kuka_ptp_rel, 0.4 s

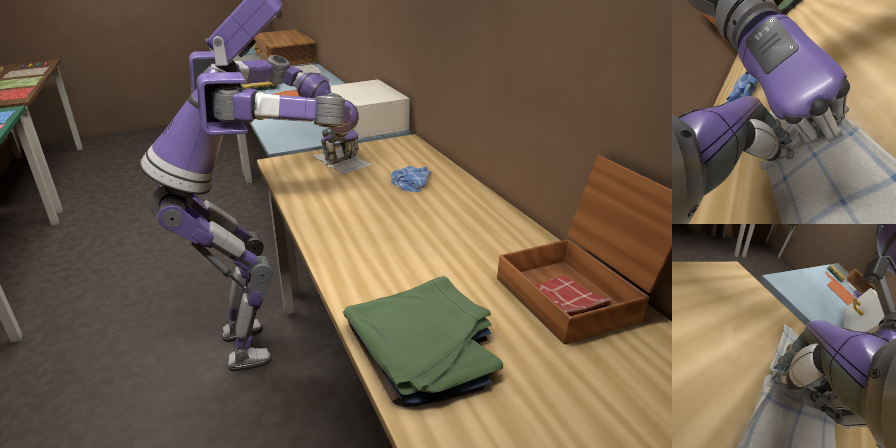R joints 114 23 -110 90 115 -39 -52, 455 47 16, 1 0 -100, -21 98 0, 0, tips 14 37 125, 22 50 125, 5 51 126, -13 48 122. L joints 114 37 -109 87 113 -36 -45, 532 64 16, 1 0 -100, -20 98 -1, 0, tips 15 -39 126, 22 -53 126, 4 -51 126, -12 -47 121. Torso joints 382. Base. Camera -70 -1841 820, 24 84 -49, 95 -30 -5

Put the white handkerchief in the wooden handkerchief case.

R: PTP_REL {A1 1.08, A2 0.51, A3 0.37, A4 1.22, A5 -0.10, A6 -0.53, A7 1.08}
L: PTP_REL {A1 1.18, A2 0.60, A3 0.13, A4 1.31, A5 -0.40, A6 -0.61, A7 1.26}
L: GRIP(0.4)
